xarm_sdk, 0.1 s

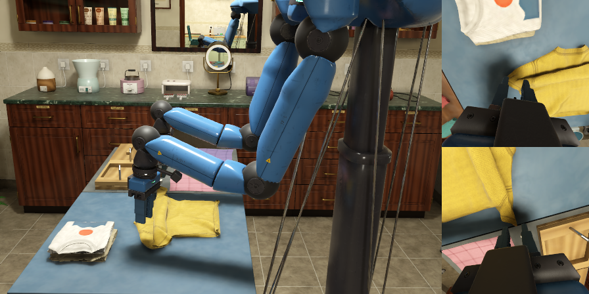R 498 -274 91, 6 0 -100, 99 -10 6, 27. L 501 68 91, 6 -1 -100, -34 -94 -1, 29. Base. Camera 321 1188 644, -3 -95 -30, -100 2 2
right.set_servo_cartesian([497.6, -273.6, 90.5, 176.4, -0.1, 84.4])
right.set_gripper_position(241)
left.set_servo_cartesian([500.8, 67.9, 91.2, -179.5, -3.5, -20.0])
left.set_gripper_position(266)
base.move(0.0, 0.0, 0.0)

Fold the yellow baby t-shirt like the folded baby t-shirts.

right.set_servo_cartesian([502.5, -259.8, 94.6, 178.2, 0.2, 82.4])
left.set_servo_cartesian([506.5, 59.0, 95.0, -179.7, -1.9, -27.5])
left.set_gripper_position(280)
base.move(0.1, 0.0, 0.0)
